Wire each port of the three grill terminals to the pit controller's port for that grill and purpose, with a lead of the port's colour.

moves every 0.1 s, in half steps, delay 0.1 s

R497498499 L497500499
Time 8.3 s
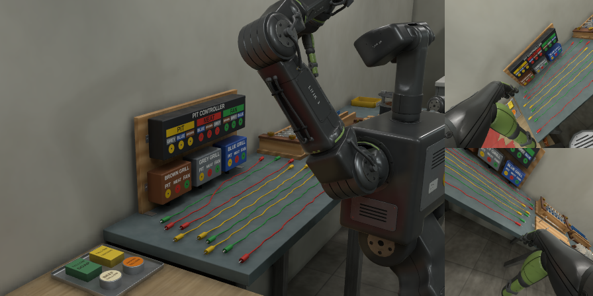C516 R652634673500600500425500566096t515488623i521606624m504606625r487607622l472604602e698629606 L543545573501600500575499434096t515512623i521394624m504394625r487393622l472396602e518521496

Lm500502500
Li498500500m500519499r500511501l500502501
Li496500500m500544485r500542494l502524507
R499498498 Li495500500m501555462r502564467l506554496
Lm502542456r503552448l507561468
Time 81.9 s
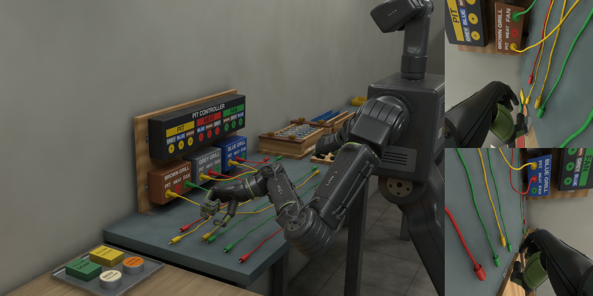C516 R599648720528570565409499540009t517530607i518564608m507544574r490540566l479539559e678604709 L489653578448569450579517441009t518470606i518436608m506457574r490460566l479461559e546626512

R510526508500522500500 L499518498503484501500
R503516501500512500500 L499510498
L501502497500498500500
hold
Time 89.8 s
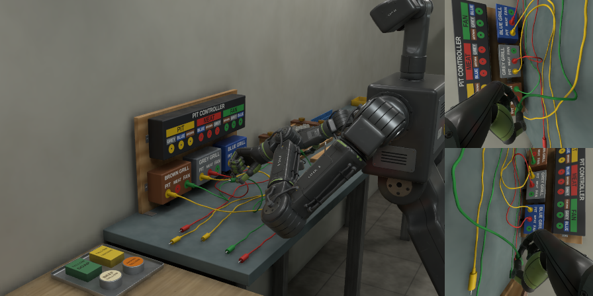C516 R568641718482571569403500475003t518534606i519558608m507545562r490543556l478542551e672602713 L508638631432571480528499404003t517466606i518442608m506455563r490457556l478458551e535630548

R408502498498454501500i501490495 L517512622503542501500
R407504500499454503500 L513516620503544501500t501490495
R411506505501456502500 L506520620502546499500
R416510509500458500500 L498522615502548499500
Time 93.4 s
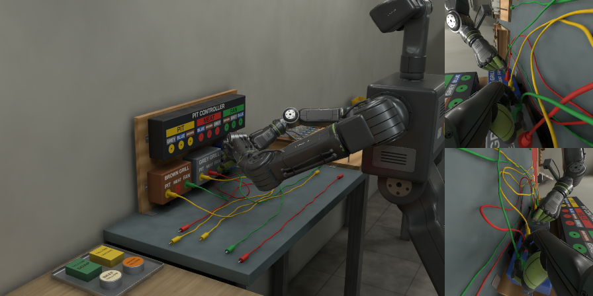C516 R523647726439571536449500414003t518534606i518558608m507545562r490543556l478542551e635605714 L498651688441571538446500416003t518466606i519442607m506455563r490457556l478458551e527612577

R496498500t502523485i504478484 L496498498t503477486i505521486
R496496500t503524485 L493498500
R492496503 L491498501t502476485i505521485r500500499l501500500
R492496505t503524484m500500499 L489498502t502476484m500500499
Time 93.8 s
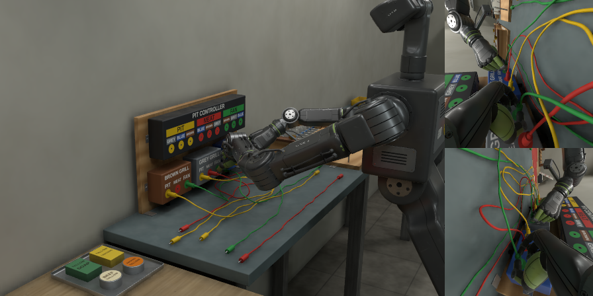C516 R523647727439571536449500414003t518534607i519558608m507545563r490543556l478542551e634605713 L498651689441571539446500416003t519466607i518442607m506455563r490457557l478458552e527611577

R490496507 L489498502
R488496508 L488498503
R488496510 L485498503
hold
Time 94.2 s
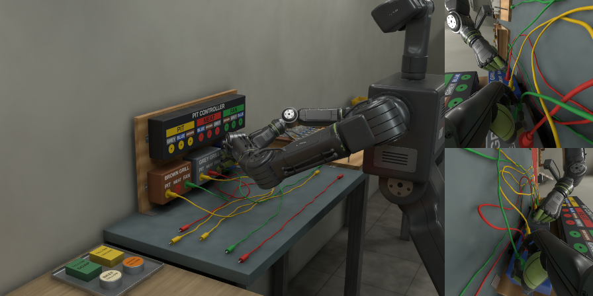C516 R522647727439571536450500414003t519534607i519558608m507545562r490543556l478542551e633605713 L498651689441571539446500416003t520466607i518442607m506455563r490457556l478458551e527611578

hold
hold
hold
hold
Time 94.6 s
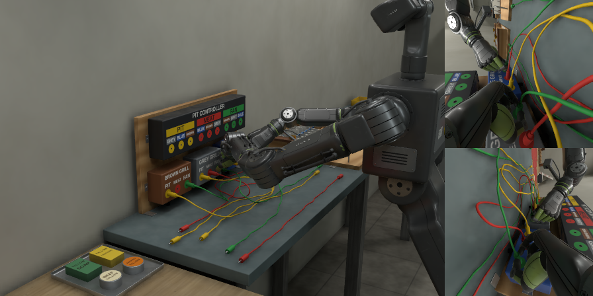C516 R521647728439571535450500414002t520534607i519558607m507545562r490543556l478542551e632605713 L497651689441571539446500416003t520466607i518442607m506455563r490457556l478458551e527611578

hold
hold
R503498498t500517490i503485491 L500500493t499483490i503515492
R509498492t500504498i501496498e516494506 L508500490t500496498i501504498
R511498491t500498500i500501500e512492507 L508500490t501502500i500499500
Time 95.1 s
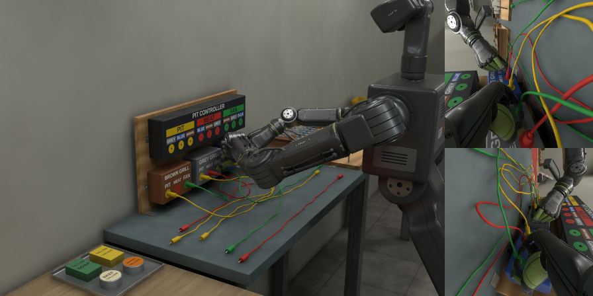C516 R521647727439571536449500414002t520534607i519558608m507545562r490543556l478542551e633605713 L497651689441571539446500416003t520466607i518442607m506455563r490457556l478458551e527611578

Rt501496501i501503500 L509498492t502503500i500498499
R512498490502500503500t501496500 L516498487501498502500t501503500
R516500487504502507500i500502500 L522502483502498503500i500499500
R516500487504504507500t499500499i499502500m500499504r500500503l501498502 L524504482502498503500
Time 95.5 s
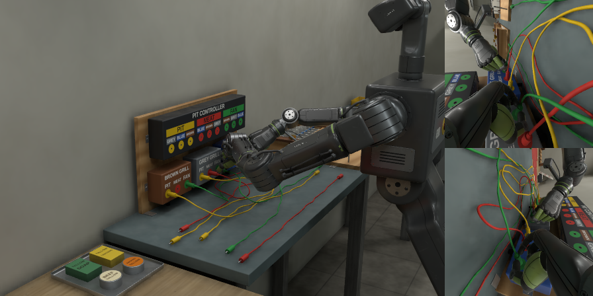C516 R523647726439570536449500414007t520531607i519560608m507545562r490543556l478542551e636604714 L499651688440570538446500416006t520468607i518440607m506455563r490457556l478458551e527612576

R513500487504502507500m500499506r500499504l501497503 L522502486502498503500t499500500i499499501m500501503r500501502l500501502e501510487
R509500492t498502500m499501507r500498507l500498505 L512500492502498503500t498500500i499499501m500501506r500503504l500502503
Rm499500506 L504500495i500498501r500502506l501503504
Rm500500506r500500503l500500502 Li500499500m500500506r500501504l501501505
